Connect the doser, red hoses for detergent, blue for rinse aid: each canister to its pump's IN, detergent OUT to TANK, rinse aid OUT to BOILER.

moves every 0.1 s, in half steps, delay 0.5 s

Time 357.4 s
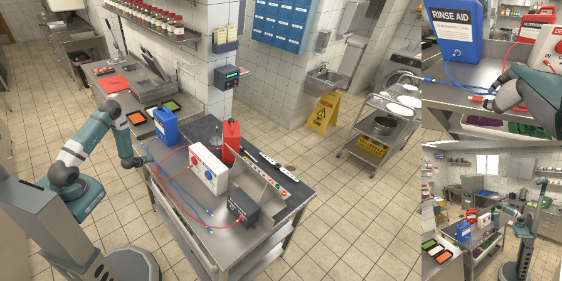C539 R397771528477581554591497542010t515529624i516564625m507544575e384642483

hold
Ri499501500
hold
Rt499499501
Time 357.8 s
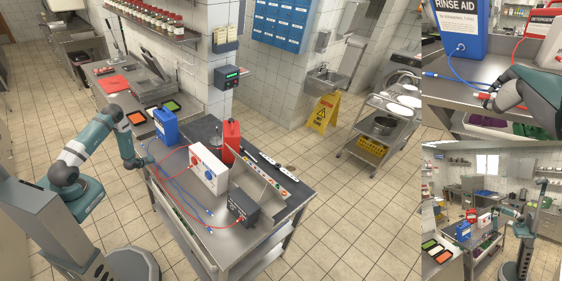C539 R396778532476581554589497545010t515529624i516564625m507544575e384649487

hold
Rt499504500i500496500
Rt499505500
Ri500495500
Rt499505500i501495500
Rt499501500i500499500
Rt499509497i501492497m500500498
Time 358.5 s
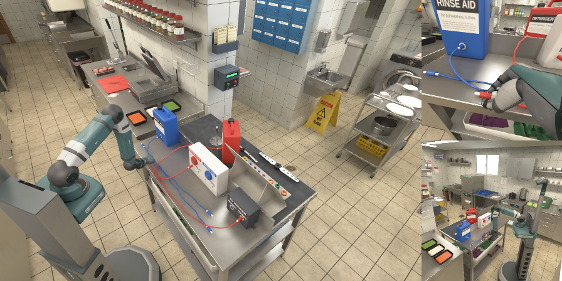C539 R395778532475581554589497545010t516529624i515565625m507544575e383650488

Rt500517494i503484494m500500497
Rt501522491i504479491
Rm500500497
Rm500500497
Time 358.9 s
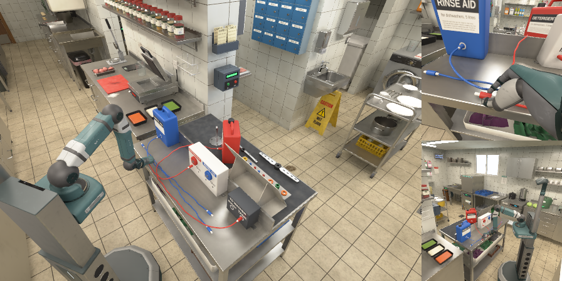C539 R395778532475581554589497545005t517532625i515561626m507544575e383650488

Rm500500497
Rm500500497
hold
R503496499m500500497
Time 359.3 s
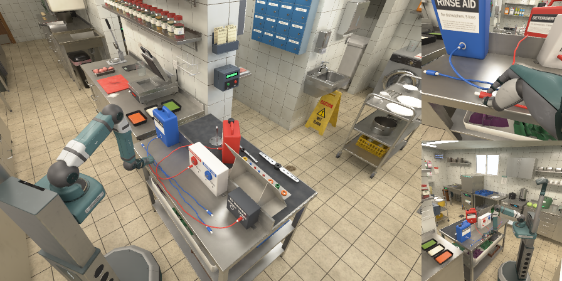C539 R395778533475581554589498545002t517534624i516559625m507544572e383651488

R504472498
R506442495499502502500t501518494i502483493m500500497
R515422481495506504500t501511497i501489497m500500497
R527416468493512507500t500509498i500491498
R538422458491518513500t501510497i501490497m500501498
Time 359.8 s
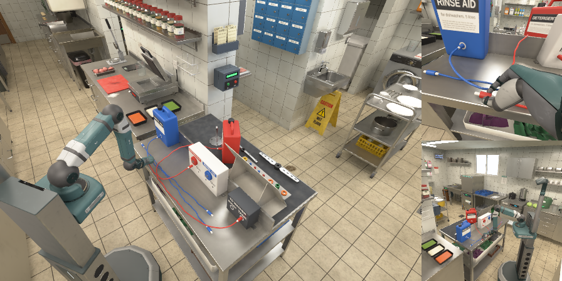C539 R395778533475581554589497545002t517535624i517559625m507544568e383651488

R542434456489524519500t501513496i502488496
R543448459490526522500t501515495i502486495
R542458463490528522500t502517494i503484494
R540466467491528523500t501515495i502486495
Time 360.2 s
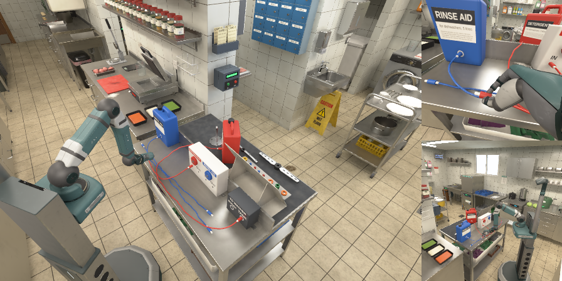C539 R397766530476581553591500542003t516534624i516559625m507544564e383640483

R539470468492528522500t501513496i502488496
R541476465492530522500t501509497i501491497
R545482463494532520500
R549488463498532518500
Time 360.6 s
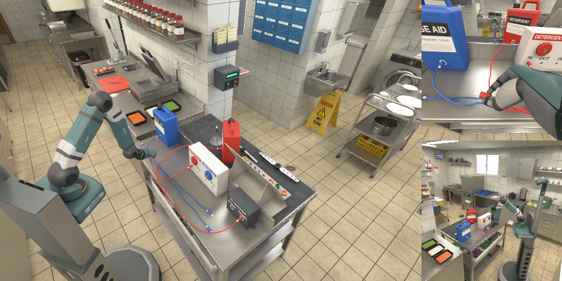C539 R406753521474581552596515525003t516534624i516559625m507545563e383623470

R552494463500532514500
R554500460501534513500
R555504458503536514500
R558506458503536514500
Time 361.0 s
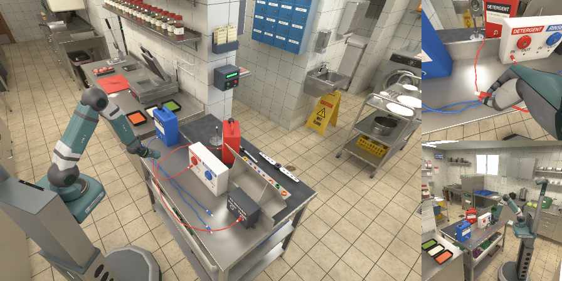C539 R413748515472580553595531504003t517534624i516559625m507545563e383616461

R558506458501534513500
R555504458502534511500
R555504458504536512500
R557504456504536512500
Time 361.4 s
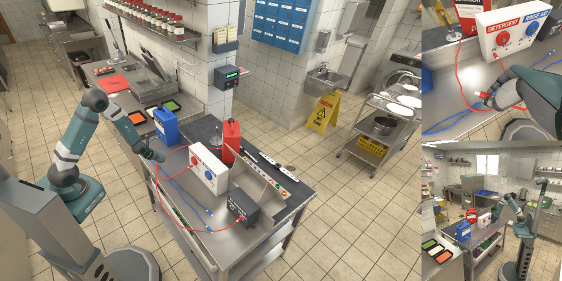C539 R424746507477577560589541481003t517534624i516559625m507545563e386614456

R558506458504534512500
R560508459504534512500
R560514461505536511500
R566526468505536511500
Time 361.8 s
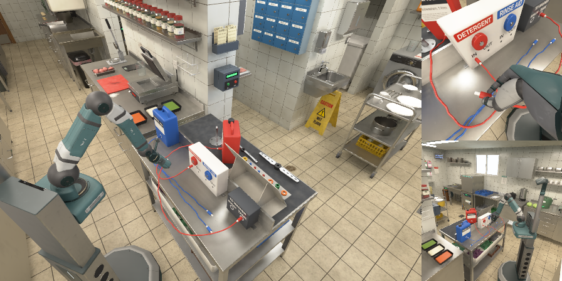C539 R435747499486573566578550461003t517534624i516559625m507545563e391615452

R570540475506534509500t501511497
R572550484504530508500
R572554491505528506500t501513496i502488496
R563548500505522503500t501515495i502485494
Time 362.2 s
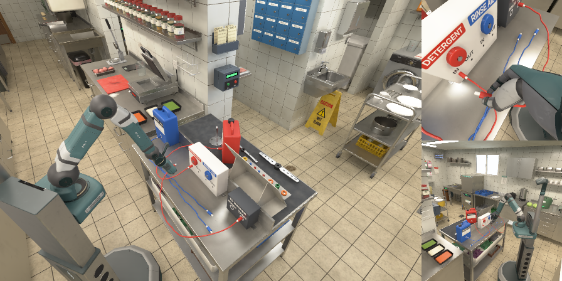C539 R447749491497571570561557445003t517534624i516559625m507545563e396616448

R554538506503516502500t502517494i503483493
R543524512502510501500t502519493i503482492
R531514514502504501500t502517494i503484494
R518506510t501511497i501491497m500500499
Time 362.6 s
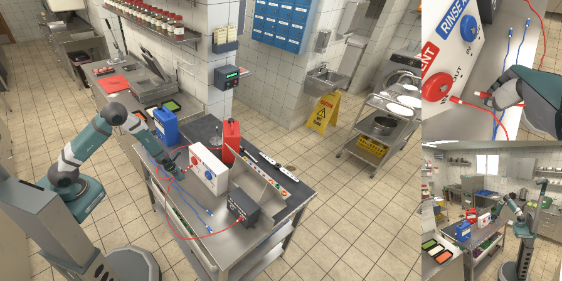C539 R462757488510568572542563435003t517534624i516560625m507545563e406624448

R506502502t501509497i501492497
hold
hold
hold
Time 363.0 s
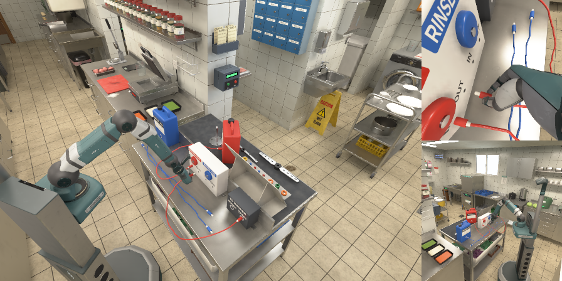C539 R473764489516567573534566433003t517534624i516559625m507545563e413634450

R502500501
R507498505496496502500
R512498508495492504500
R513498509494490505500
R512498508494492505500
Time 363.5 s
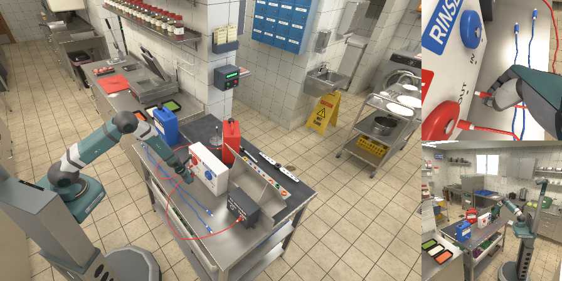C539 R474765490516567573534566433003t517534624i516560625m507545562e414636450

R507498505
hold
hold
hold
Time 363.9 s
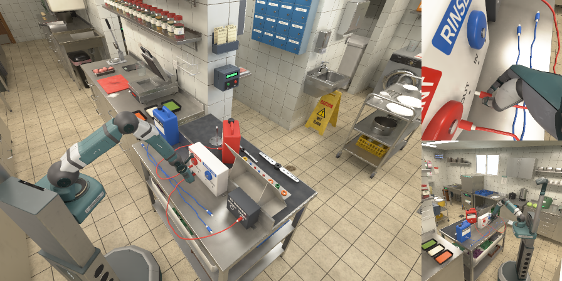C539 R476765491512569572535564432003t517534624i516560625m507545562e414637450

hold
R502500504500498500500
R505500506
R509500508
R507500507
R507500507
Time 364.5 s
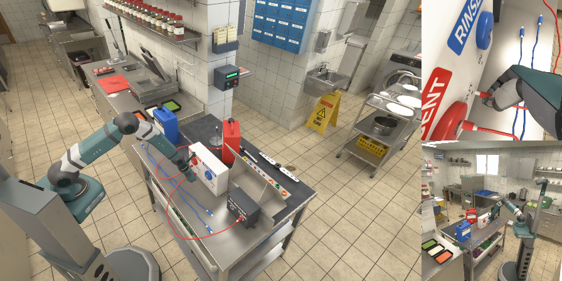C539 R477765492509570570536564432003t517534624i516560625m507545562e414638451

R508500506
R508500506
R510500507t502510497i502490497m500500501
R510500510t503512497i502487496
